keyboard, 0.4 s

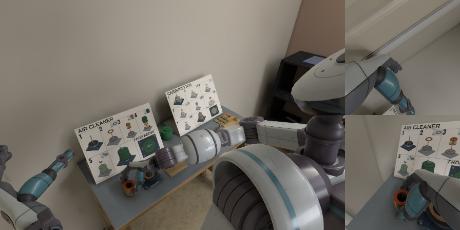R -213 866 637, -38 85 -37, -70 0 72, 66, tips 22 15 153, 33 102 155, 9 101 154. L -316 351 343, -5 -6 100, 99 11 6, 119, tips 21 13 152, 30 -130 154, 6 -130 154. Base. Camera 914, -1 58 82, 100 1 0

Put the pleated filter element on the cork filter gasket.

R> x12 thumb 0 4 0 index 0 -6 0 middle 0 -6 0
